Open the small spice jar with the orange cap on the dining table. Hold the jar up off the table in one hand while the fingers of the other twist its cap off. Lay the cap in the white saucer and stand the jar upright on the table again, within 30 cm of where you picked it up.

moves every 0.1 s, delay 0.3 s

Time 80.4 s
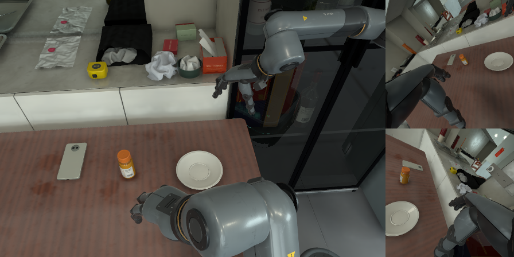C547 R529636405499600500425500566096t517487622i529606624m506607625r482607621e631592424 L490622306499600500575501434096t517513622i529394623m506393625r482393621e538638233

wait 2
Re500498500 Le502499499
Re500496501 Le503498499
Re500495501 Le505497498
R501502500e500494501 L501501500e506496498
Re500491501 Le508495497
Re500490501 Le509494497
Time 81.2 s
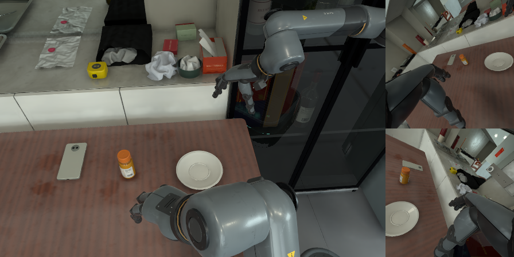C547 R529636405499600500425500566096t517487622i529606624m506607625r482607621e630591424 L490622306499600501575501434096t517513622i529394623m506393625r482393621e539638233

Re499489501 Le510492496
Re499488501 Le511491496
Re499488501 Le511490496
Re499488501 Le512490496
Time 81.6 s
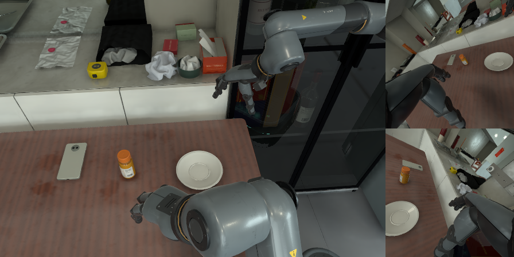C547 R529636405499600500425500566096t517487622i529606623m506607625r482607621e630587425 L490622306499600501575501434096t517513622i529394623m506393625r482393621e542635232

Re499487501 Le512489496
Re499487500 L501500500e512488496
R500500499e499488500 Le512488496
Re499489500 Le511488497
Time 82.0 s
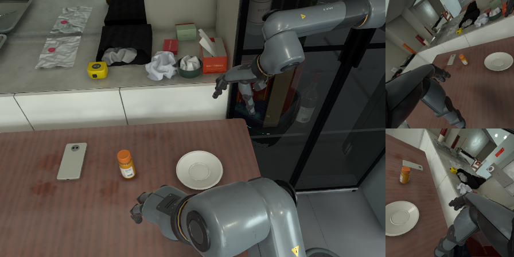C547 R529636405499600500425500566096t517487622i529606623m506607625r482607621e630582425 L490622306499600500575501434096t517513622i529394623m506393625r482393621e546631230

R500499500e499489500 Le510489497
Re499491500 Le508490497
Re499492500 L500499500e507491498
Le505493499
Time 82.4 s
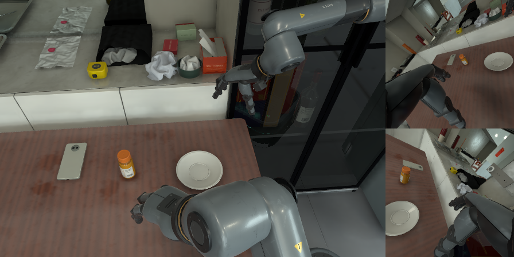C547 R529636405499600500425500566096t517487622i529606623m506607625r482607621e629577425 L490622306499600500575501434096t517513622i529394623m506393625r482393621e551625228

R500499500
Re500497500 L501499499e503497499
hold
L500499500
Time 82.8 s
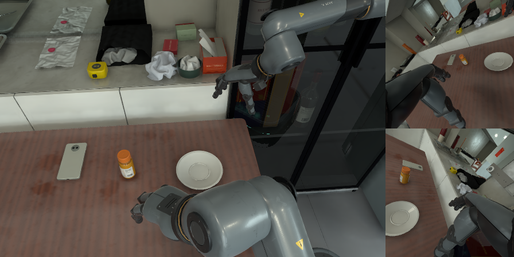C547 R529636405499600500425500566096t517487622i529606623m506607625r482607621e629573425 L490622306499600500575501434096t517513622i529394623m506393625r482393621e554621228

hold
hold
R509497493500505500500t500502501i500498501m500497500r500497500 L499509504505497501500t500498501i500502501m500503500r500503500
R519496485500511499500t500508502i499492501m500492500r501492500 L498518509509493501500t500492502i499508501m500508500r501508500
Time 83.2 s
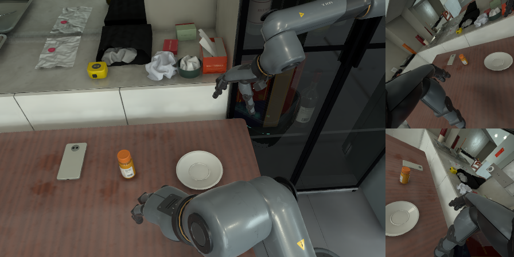C547 R529636405499600500425500566096t517487622i529606623m506607625r482607621e629572425 L490622306499600500575501434096t517513622i529394623m506393625r482393621e555621227

R527495480501515499500t500511501i499489501m500488500r501488500 L500522514512491501500t500489501i499511501m500512500r501512500
R530494477501517500500t500510501i499489500m500488500r501488500 L502521518514490501500t500492501i499511500m500512500r501512500
R531495477500518500500t500511500i499490500m500488500r501489500 L505518522515490501500t500495500i500504500m500505500r500505500
R530495478500518499500t500508501i500496501m500498500r501494500 L507514526515490502500t500495500i500504500m500504500r500504500
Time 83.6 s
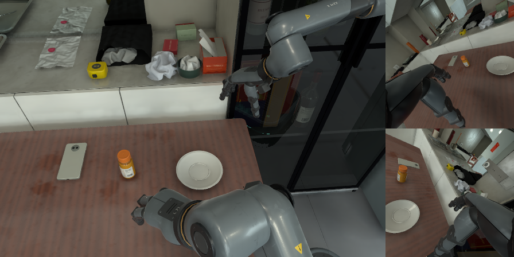C547 R534635401500600500432500573093t517492623i528600625m506602625r483601621e629571425 L490627309498600509580507440093t517508623i528400625m506398625r482398621e558624228

R526495480500516499500t500501500i500498500m500499500r500499500 L507511529515490501500t500493501i500503501m500501500
R522496482500513499500t500501500m500499500r500498500 L506508530515491501500t500499500i500502500m500502500
R519497485500511499500t500512500i499493500m500495500 L505507531516491500500t500496500i500502500
R515498488500511499500t500500499i500499500m500498500r500498500 L503506532516491500500t500491500i500505500m500503500
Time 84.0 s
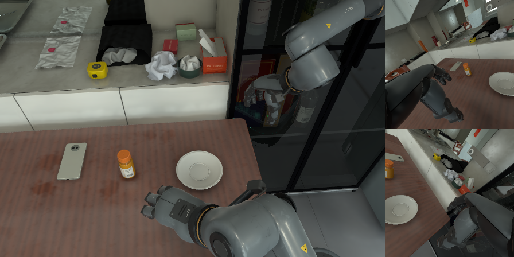C547 R547633391499600500453500588070t517504624i528590625m506591625r484589621e628569424 L492634320494595530587519455076t517500624i528407625m506407625r483407621e568634232

R509499493500517499500t500504500i500497500m500498500e486498491 L500506532516492500500t500499500i500501500m500501500
R503500498500526500500t500496500i500501500e480486485 L497507532516492499500t500503500i500498500
R499500500501533500500t500498500e475478479 L492509531516492499500m500499500
R499499500501538499500i500501500e474475475 L488510530516492499500
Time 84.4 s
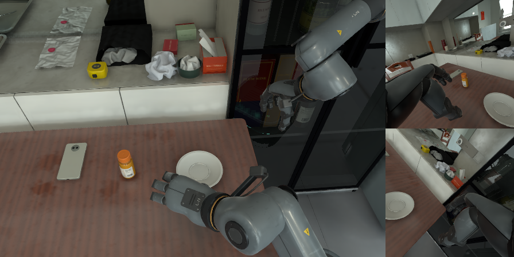C547 R554632385500600500470500595063t517508624i527587625m506589625r484588621e625569422 L493637334489586550592528473066t517493624i527412625m506409625r483408621e576643242

R500499500500540499500e477476474 L484512528516492498500e510508532
R500499500500540500500e481478475 L481515526516492498500e502505523
R500499501500540500500e484480476 L476518523516493498500e494502517
R500500501500540500500e486482477 L472522520516493497500e491501517
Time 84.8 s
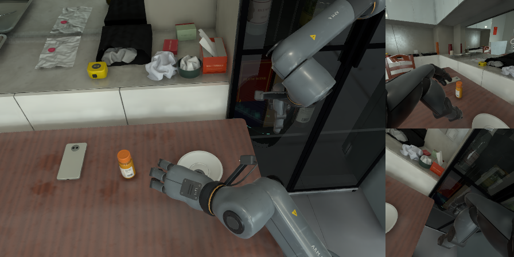C547 R554632385500600500521500598066t517505624i527588625m506588625r484588621e615561414 L490640348484572568595529491073t517498624i528409625m506409625r483408621e583649257

R499500500500539500500e489489482 L468526517516493496500e488500518
R499499500500539500500 L465529514516493496500e485499520
R500500500500540500500 L464531510516492495500e487499526
R501501501500540500500 L464533506516492495500e491498535
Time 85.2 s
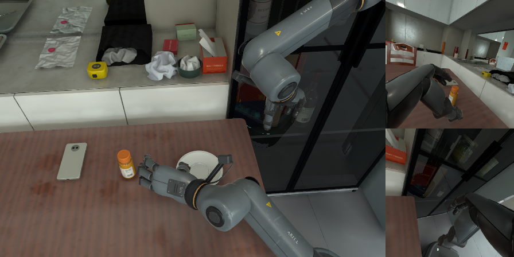C547 R554632385500600500573500568066t517505624i527588625m506588625r484588621e607553404 L479648359480555581597525507073t517498624i528409625m506408625r483408621e581650266

R501500501500539500500 L468534503514493495500e493497537
R501500500500539500500 L472533499512494495500e492495534
R501500500500540500500 L477529496511495495500
R500500500500540501500e512508516 L482525495509495496500
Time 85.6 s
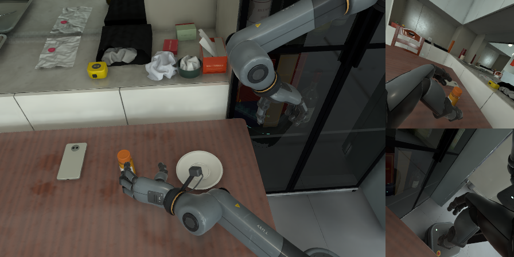C547 R554632385500600501599500515066t517505624i527588625m506588625r484588621e605556403 L464661364475537589597514521073t517498624i528409625m506408625r483408621e575650277

R500500500500536501500 L487521495507495496500
R501500500499532500500 L492517496505496497500
R501500500499527500500 L496509497503498498500
R501500500500521500500
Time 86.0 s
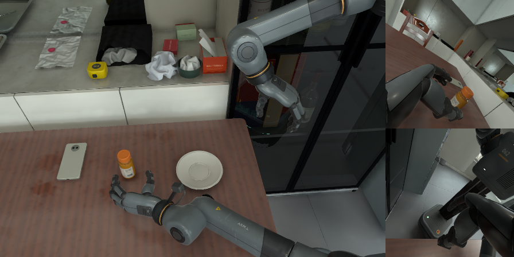C547 R554632385500600501590500457066t517505624i527588625m506588625r484588621e609561409 L455672363471525592596504529073t517498624i528409625m506408625r483408621e571647288

R501500499500512500500 L499500499
R500500500
hold
hold
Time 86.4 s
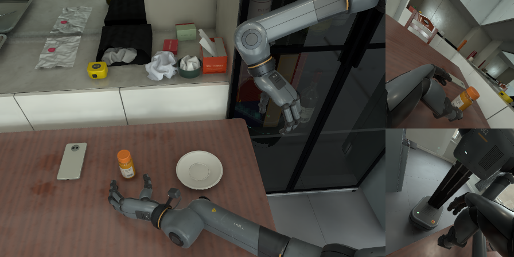C547 R554632385501600500569500427066t517505624i527588625m506588625r484588621e615563414 L453676363470522593595500531073t517498624i528409625m506408625r483408621e570646291

hold
L495504510t500499500i500502500m500503500r500503500
L490508520t500497500i500504500m500505500r500505500
L488509527
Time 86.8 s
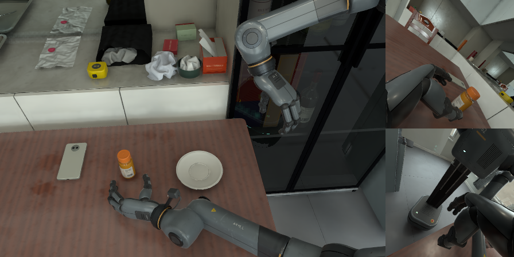C547 R554632385500600500568500427066t517505624i527588625m506588625r484588621e615563415 L453676363470522593595500531073t517498624i528409625m506408625r483408621e570646291

L489508527t500497500i500504500m500505500r500505500
L491504525t500497500i500504500m500505500r500505500
L493501520t500497500i500504500m500505500r500505500
L495500515t500497500i500504500m500505500r500505500
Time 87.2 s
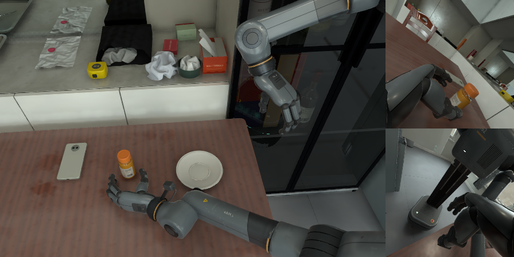C547 R554632385500600500568500427066t517505624i527588625m506588625r484588621e615563415 L449679371470522593595500531067t517496624i527412625m506413625r484413621e564642299

L496500510t500497500i500504500m500505500r500505500
L498500506t500497500i500505500m500505500r500505500
Lt500497500i500505500m500505500r500505500
Lt500496500i500505500m500505500r500505500
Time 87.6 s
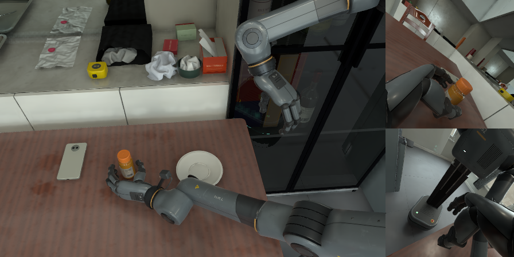C547 R554632385500600500568500427066t517505624i527588625m506588625r484588621e615563415 L446680380470522593595500531058t517492624i527417625m506419625r484419621e556634308

Lt499496500i500505500m500505500r500505500
Lt499496500i500505500m500505500r500505500
Lt500496500i499506500m500505500r500505500
Lt500495500i499506500m500505500r500505500
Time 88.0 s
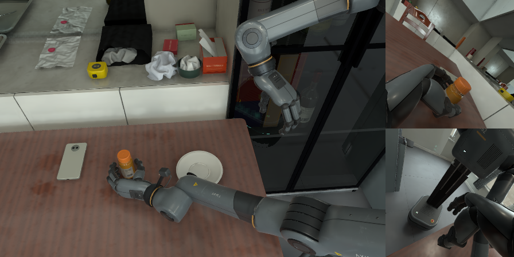C547 R554632385500600500568500427066t517505624i527588625m506588625r484588621e615563415 L446679381470522593595500531049t517489624i526423625m506425625r485425621e555632310

L500500500t500500499i499506500m500501500r500505500
Li499506500r500505500
L500500500t500493499i500504499m500503499r500505500
Lt502478497i499509497m500506498r500502499
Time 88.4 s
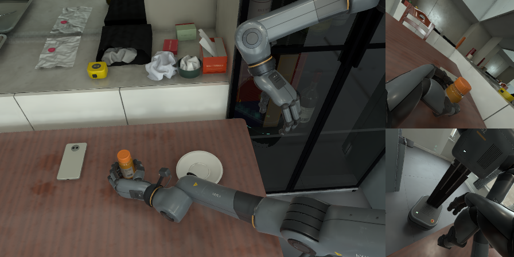C547 R554632385500600500568500427066t517505624i527588625m506588625r484588621e615563415 L446680381470522593595500531040t517486624i526429625m506429625r485431621e555632310

Lt503465492i499514495m500509497r500504499
R500500500500501500500 Lt503463490i499517495m500510497r500505498
R499500499500505500500 L501496500t503463490i499518495m500511497r500505499
R497500498500509500500 L503492500t503464490i498519494
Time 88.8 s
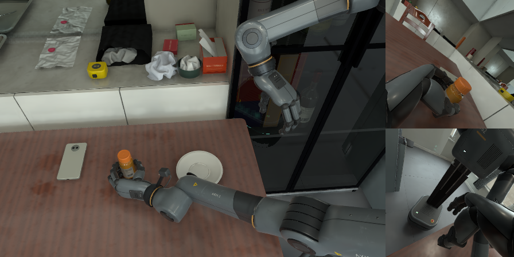C547 R554632385500600500568500427066t517505624i527588625m506588625r484588621e615563415 L446680381470522593595500531038t517485623i525432625m506430624r486433621e555632310

R496499498500513500500 L507489500500501501500m500512496
R496499498500516501500e506498505 L512487500500503501500
R495499497500518501500e509496506 L518487499500506500500
R495499497500518500500 L523487499500507500500
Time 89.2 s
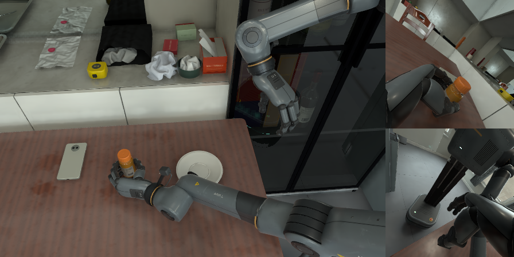C547 R553632384501600500561500421066t517505624i527588625m506588625r484588621e616563416 L447678381470522593595500531036t517484624i525432625m506430625r486433621e557633309

R494498497500518500500 L528489500500508500500
R494498497500518500500 L532489501500508500500
R494498497500518500500 L537490500500508500500
R494499497500517501500 L540490500500509500500
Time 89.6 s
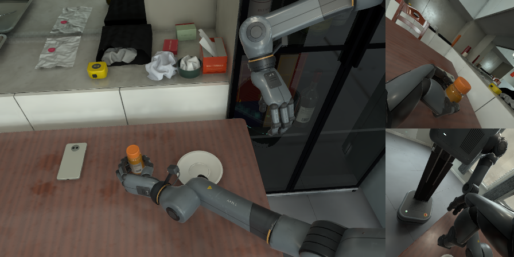C547 R551632383500600500541500409066t517505624i527588625m506588625r484588621e619562418 L454673380476523594597500524036t517484624i525432625m506431625r486433621e565641301

R495499497500517501500 L544491500501509500500
R495498497500518500500 L545491499501508500500
R495498497500518500500 L547491499500508500500
R495499497500518501500 L548491500500509500500
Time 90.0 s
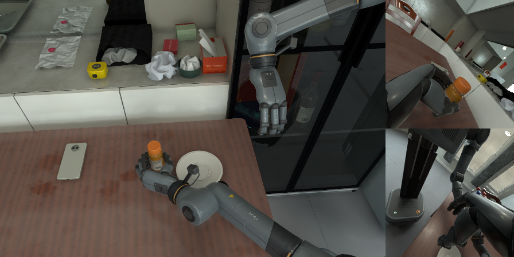C547 R548631382500600500515500401066t517505624i527588625m506588625r484588621e622562420 L469669380487524596599500513036t517484624i525432625m506431625r486433621e572648286

R495500497500517501500 L549491499500509500500
R495500497500517500500 L549491499500508500500
R495500498500517500500 L549491499500508501500
R496501498500517501500 L548491500500509501500
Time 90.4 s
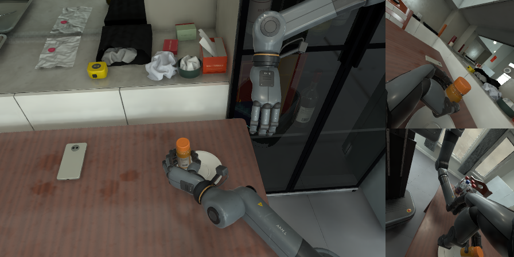C547 R545631381500600500485500401066t517505624i527588625m506588625r484588621e626560422 L493665379500524597600500500036t517484624i525432625m506431625r486433621e581651273

R497502498500518501500 L548492500500509500500
R497502499500517500500 L546492499500508500500
R498503499500516500500 L542492499500507500500
R499504499500515500500 L537492500500507500500
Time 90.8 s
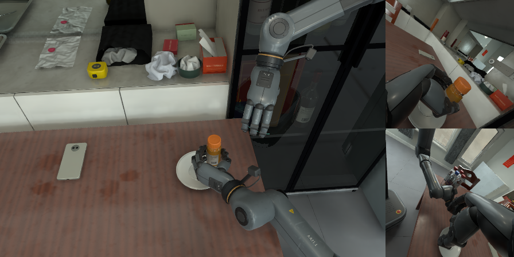C547 R543631380500600500460500408066t517505624i527588625m506588625r484588621e630558423 L515661379512525596599500488036t517484624i525432625m506431625r486433621e589651261

R499503499500512500500 L531493500500506500500
R499504500500510500500 L525495500500505500500
R500503500500509501500 L519496500501505500500
R500502500500507501500 L515496500
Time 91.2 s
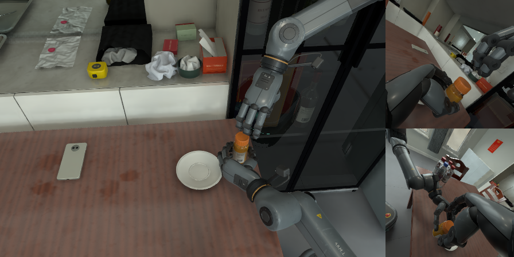C547 R543632379501600500440500420066t517505624i527588625m506588625r484588621e633556424 L533658378521525594598500478036t517484624i525432625m506431625r486433621e595649253

R500501500 L509497500500502500500
hold
hold
hold
